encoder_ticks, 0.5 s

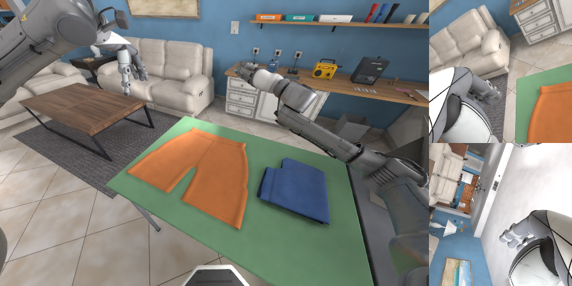R joints 47 53 -39 104 6 -11 -5, 781 -171 422, 99 10 -10, -5 92 38, 104, tips 9 -10 133, 25 112 135, 6 113 135, -11 113 131. L joints 76 66 -36 121 75 -102 64, 613 242 459, 0 0 -100, -100 0 0, 104, tips 9 10 133, 25 -112 135, 6 -113 135, -11 -113 131. Torso joints 712. Base. Camera 139 -1 636, 73 -1 -69, -2 -100 0
2581,2652,1601,3235,2117,1926,1991,104,9,-10,133,25,112,135,6,113,135,-11,113,131,2911,2798,1640,3422,2896,885,2780,104,9,10,133,25,-112,135,6,-113,135,-11,-113,131,712,0,0,2048

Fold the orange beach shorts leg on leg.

2659,2622,1590,3171,2573,1631,2008,104,9,-10,133,25,112,135,7,113,135,-11,113,131,2911,2798,1640,3423,2896,886,2780,104,9,10,133,25,-112,135,6,-113,135,-11,-113,131,713,0,0,2048
